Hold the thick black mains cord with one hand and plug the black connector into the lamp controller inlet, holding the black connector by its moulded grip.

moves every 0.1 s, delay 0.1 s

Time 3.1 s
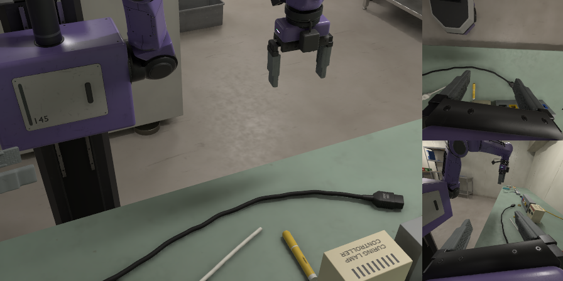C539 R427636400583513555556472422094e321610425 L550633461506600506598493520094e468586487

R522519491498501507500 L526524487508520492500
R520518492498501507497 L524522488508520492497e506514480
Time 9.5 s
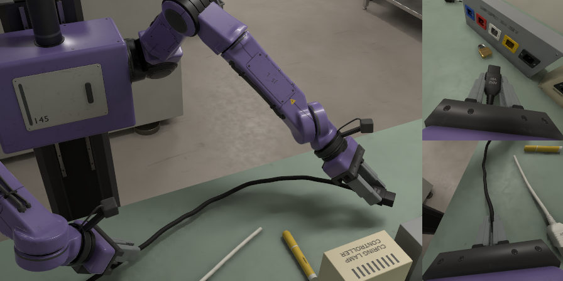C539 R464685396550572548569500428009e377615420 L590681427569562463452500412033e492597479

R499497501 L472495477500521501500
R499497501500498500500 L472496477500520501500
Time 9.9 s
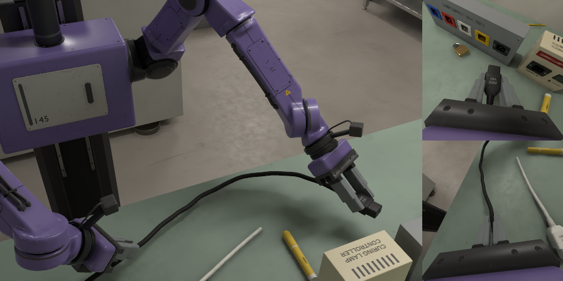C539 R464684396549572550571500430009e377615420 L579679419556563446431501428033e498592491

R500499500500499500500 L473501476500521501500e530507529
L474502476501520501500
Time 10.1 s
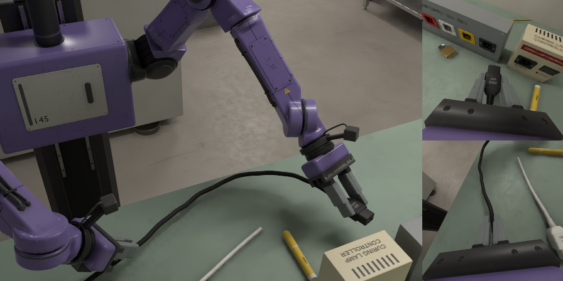C539 R464683396548572550572500431009e377615420 L573679413547563438420500440033e505593498

L477502476500519501500
L484503478500515500500
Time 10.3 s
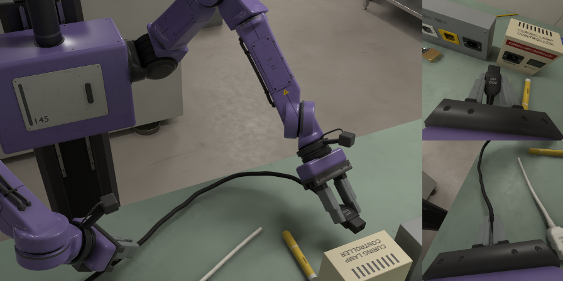C539 R464683396548572551573500431009e377615420 L569680410540563434414500448033e508594500

L490504482499510500500
L495503489500505500500
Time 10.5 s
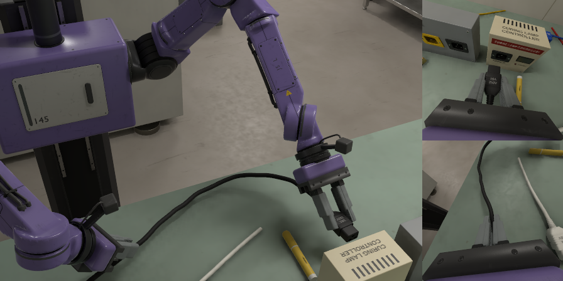C539 R464683396548572551573500431009e377615420 L566680405533563430409500458033e515598506

L497501494
R499499500500501500500
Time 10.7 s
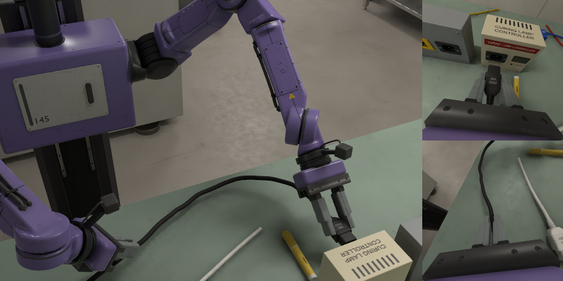C539 R464684396548572551573500431009e377615420 L565681403530563429408500462033e519601507

hold
hold
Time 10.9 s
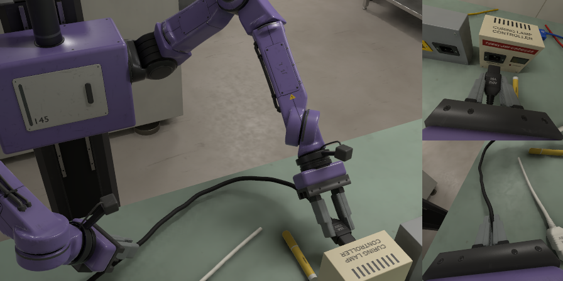C539 R464684396548572551573500431009e377615420 L564681402530563429407501462033e519602507

L500500501
hold
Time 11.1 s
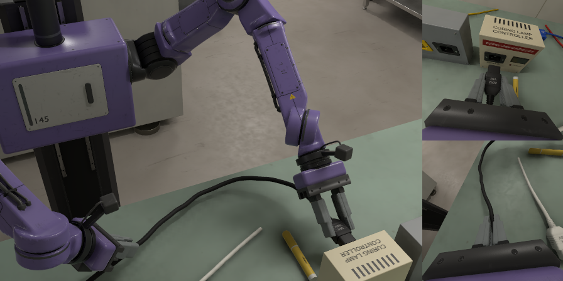C539 R464683396548572550572500431009e377615420 L565681402530563429408500462033e519602507

hold
L502499496
R500500500500502500500 L504499491500500501500
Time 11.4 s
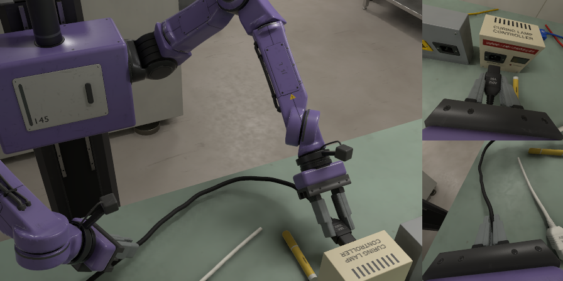C539 R463683396548572550572500431009e377615420 L565681402530563429408500462033e519602507

R501500500 L506500487
R501500500500502500500 L507499487
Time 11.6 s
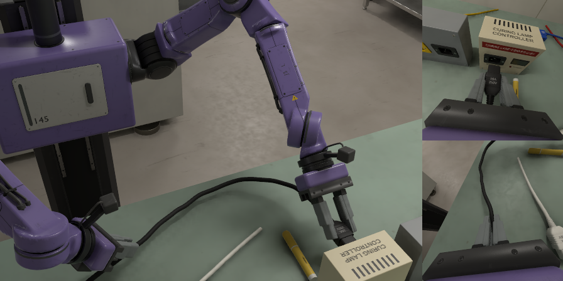C539 R463684396548572550572500430009e377615420 L566681400529564429408500462033e521603507

L506499490
R500499500499502499500 L504499492
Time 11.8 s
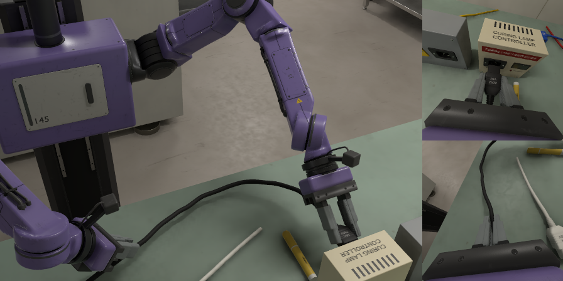C539 R464684396549572550571500430009e377615420 L567681397529564429407500462033e523607506

L502499493
R500499499500501500500 L502499494
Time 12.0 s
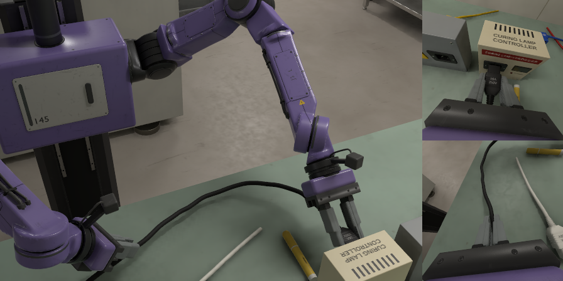C539 R464683396550572549570500429009e377614420 L568681396529564429407500462033e524608506

L502499495
hold
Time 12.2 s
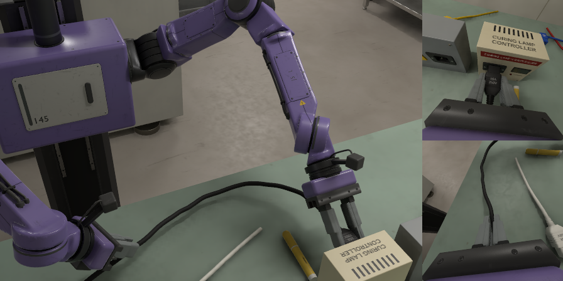C539 R464683396550572549570500429009e377614420 L568681395529564429407500462033e524609505

hold
hold
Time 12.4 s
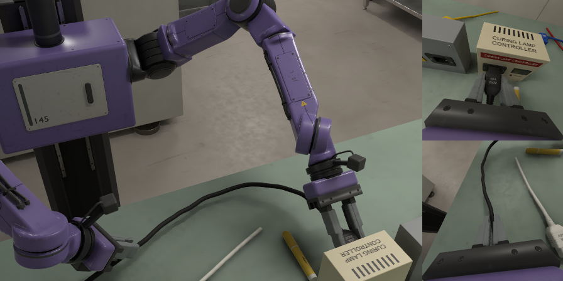C539 R464683396549572549570500429009e377614420 L568681395529564429407500462033e525609505

L502500496
R500500500500501500500 L503500494
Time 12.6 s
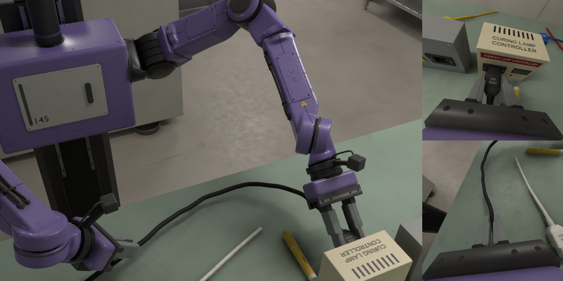C539 R464683396549572549570500429009e377614420 L568681395529564429407500462033e525610505

L504500491
L505500489
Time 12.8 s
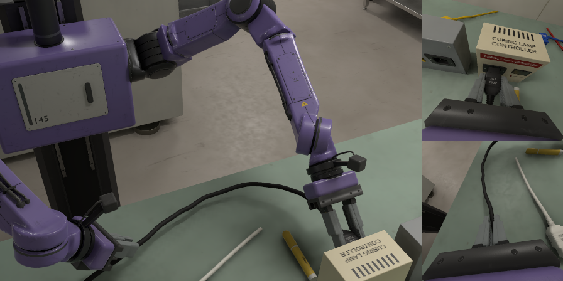C539 R464683397550572548570500428009e377614420 L568681394529564429407500462033e525611504

R501501498500501500500 L506500488
L505500489
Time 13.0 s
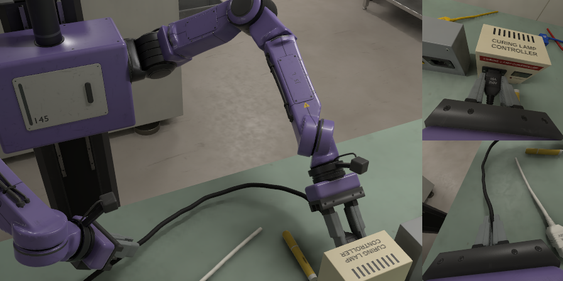C539 R464683397550572548570500428009e377614420 L569681393529564429407500462033e526612504

L506500487
L507500485
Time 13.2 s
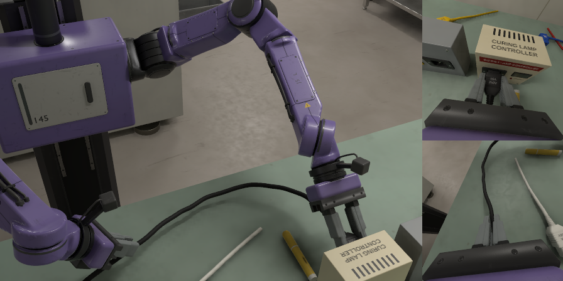C539 R464683397550572548569500428009e377614420 L569681393528565429407499462033e526613503

L507500484
R501502496
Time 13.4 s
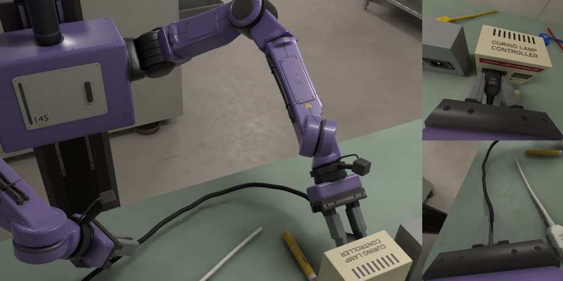C539 R464683397550572548569500428009e377614420 L569681392528565430407500462033e527614502

hold
hold
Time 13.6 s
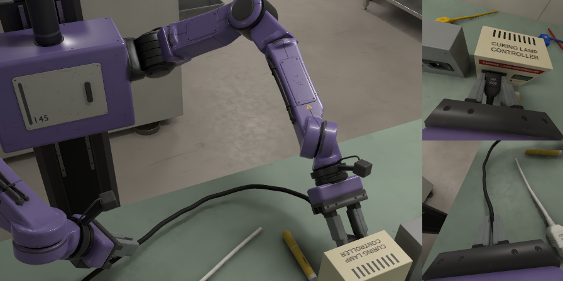C539 R463683397550572548569500428009e377614420 L569681392528565430407499462033e526614502

hold
hold
R502502497 L505500489
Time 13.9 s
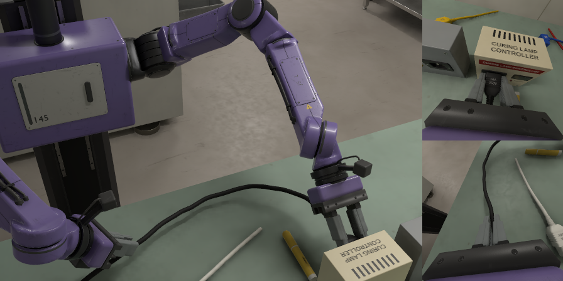C539 R463683397550572548569500428009e377614420 L569681391529565430408500462033e526614502

R503503496
R504504495 L505500489
R503504494
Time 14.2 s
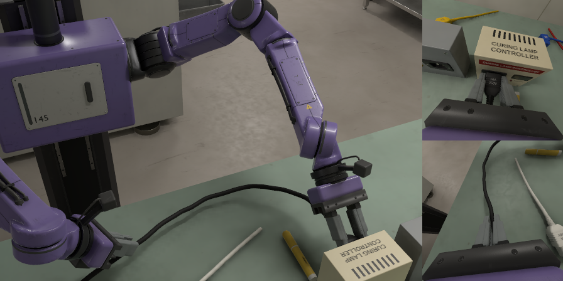C539 R463683397550572548569500428009e377614420 L569681391529565430408500462033e526614502

hold
hold
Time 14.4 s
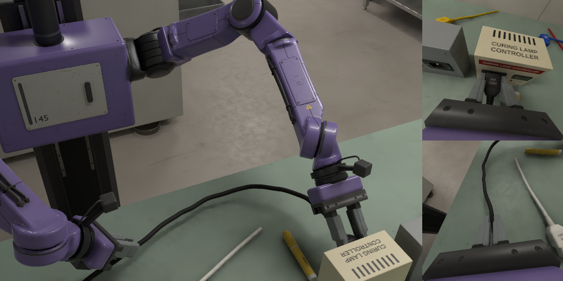C539 R464683396550572548569500428009e377615420 L569681391529565430408500462033e526614502

R502503496
hold
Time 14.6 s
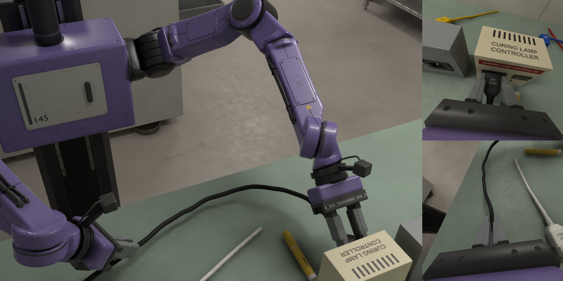C539 R464683396550572548569500428009e377615420 L569681391529565430408500462033e526614502

hold
R502502497
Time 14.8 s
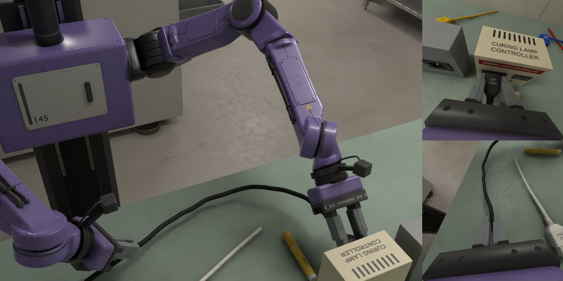C539 R464683396550572548569500428009e377615420 L569681391529565430408500462033e526614502

L504500490
L503500494
L501500497
L499500501
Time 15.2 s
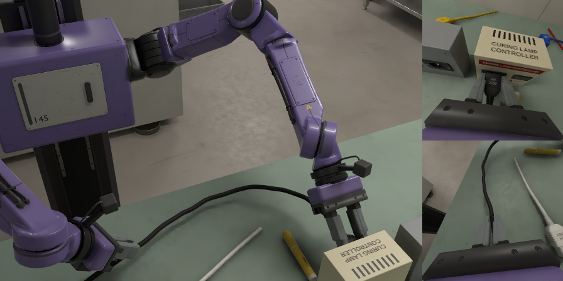C539 R464684395550572548569500428009e377615420 L569681391529565430408500462033e526613502

L498500503
hold
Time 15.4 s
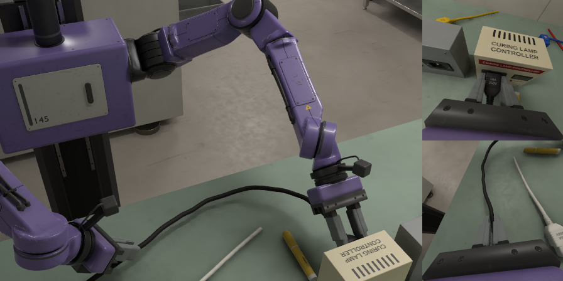C539 R464684395550572548569500428009e377615420 L569681391529564429408500462033e526612502

R500499501 L499500503500500500500
hold
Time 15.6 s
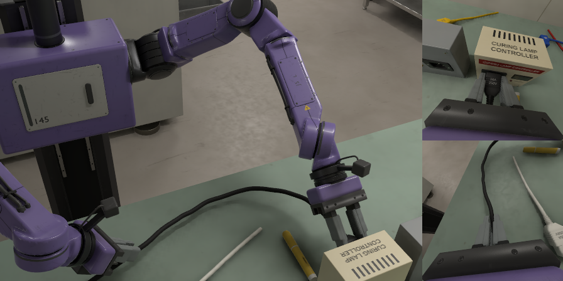C539 R464684395550572548569500428009e377615420 L569681391529564429408500462033e525611502

hold
hold
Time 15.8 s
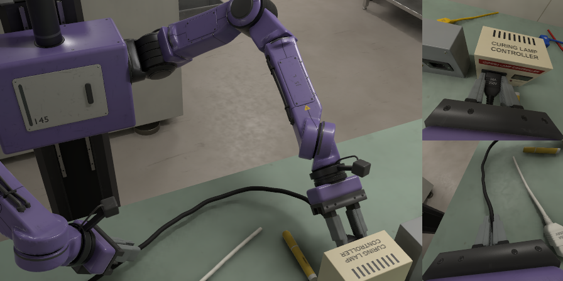C539 R464684395550572548569500428009e377615420 L569681391529564429408500462033e525611502

R500507501 L499500502500500500510
R500514501 L500500501500500500529
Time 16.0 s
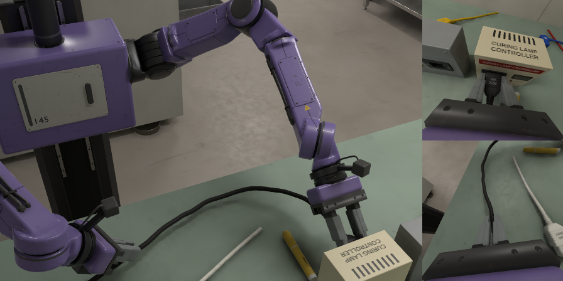C539 R464684395550572548569500428009e377615420 L569681391529564429408500462034e525611503

R500520501
R499520499 L500500498
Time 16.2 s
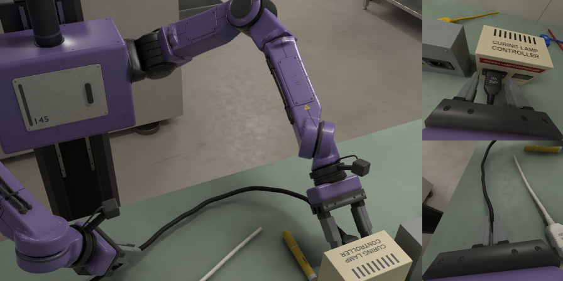C539 R465687395550572548569500428009e378617419 L570680392529564429408500461062e525612503

R499516499
R499510500500500500533 L499499500
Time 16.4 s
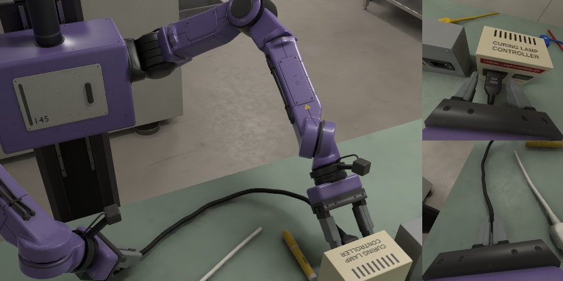C539 R465691395550572548569500428009e378619419 L570681392529564429408500461062e525612502

L498496504
R500499500 L496492509
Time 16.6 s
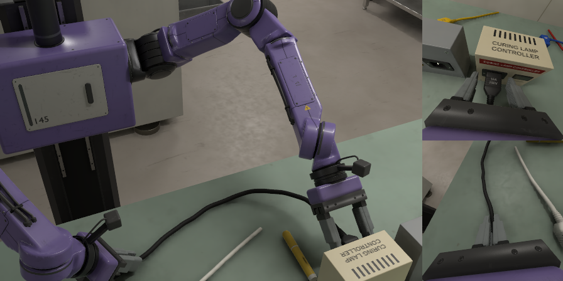C539 R464693395550572548569500428020e379619418 L569681392529564429408500461062e525612502

R498491498 L494485515
R495482495 L491477520
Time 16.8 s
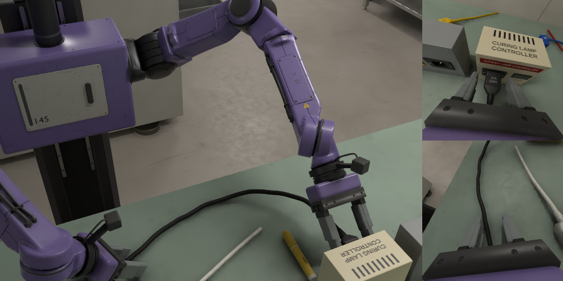C539 R464693395550572548569500428042e378619419 L569679394529564429408500461062e524609505

R491469492 L489469524
R488460490 L488464527
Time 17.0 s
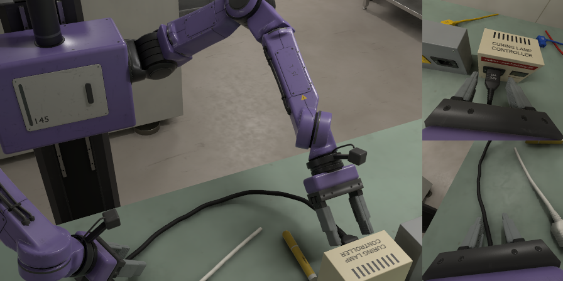C539 R463689394550572548569500428042e377617419 L567675397529564429408500462062e523605510

R487454488 L489461526
R487455487500500500500 L490462524
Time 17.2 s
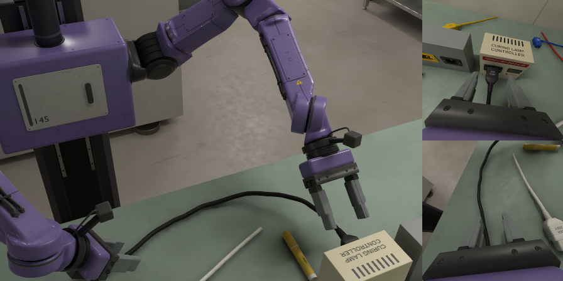C539 R461681392550572548569500428042e375614420 L565668403530564429408500461062e522602517

R489462488 L492469519
R491472492 L494477513
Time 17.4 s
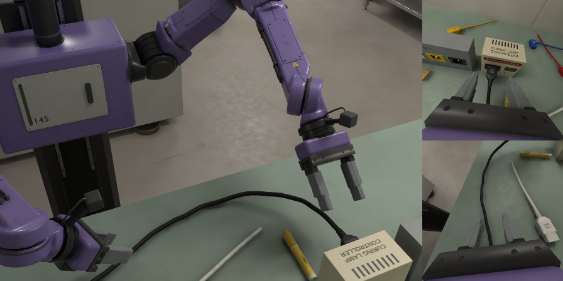C539 R459674390550572548569500428042e374612420 L564662406530563429408500461062e521601521

R495485496 L497487507
R498494498
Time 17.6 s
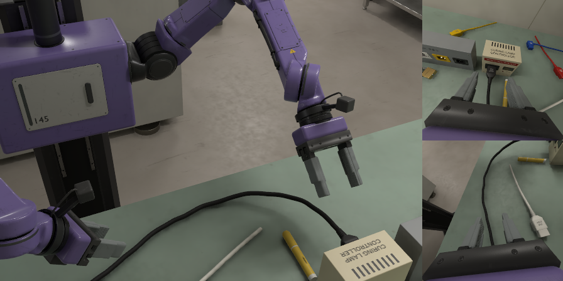C539 R457668388550572548569500428042e372611421 L562657409530564429408500461062e520600526

hold
hold
